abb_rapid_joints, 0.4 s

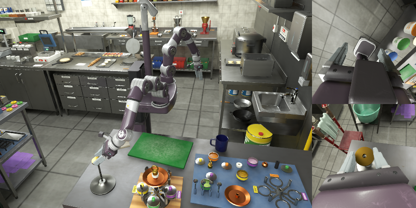R joints 101 51 9 78 -77 44 -58, -197 -715 203, -73 -22 -64, -29 96 0, 53. L joints 46 6 24 115 22 33 -45, 316 386 234, 19 -10 -98, 32 -93 16, 94. Torso joints 826. Base. Camera 334 -1521 1041, -19 85 -50, 98 20 -5
T_ROB_R: MoveAbsJ [101.1,51.5,8.7,78.2,-76.7,44.0,-57.6], vmax, fine, tool0;
T_ROB_R: g_MoveTo 53.1;
T_ROB_L: MoveAbsJ [45.9,6.4,24.3,115.0,22.2,33.2,-44.6], vmax, fine, tool0;
T_ROB_L: g_MoveTo 94.0;
Set_torso [826.2];
Set_base [0.0,0.0,0.0];

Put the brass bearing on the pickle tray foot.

T_ROB_R: MoveAbsJ [101.1,53.5,9.6,77.0,-78.7,43.6,-55.0], vmax, fine, tool0;
T_ROB_R: g_MoveTo 43.2;
T_ROB_L: MoveAbsJ [45.9,6.4,24.3,115.0,22.2,33.1,-44.6], vmax, fine, tool0;
Set_base [0.0,-0.1,0.0];
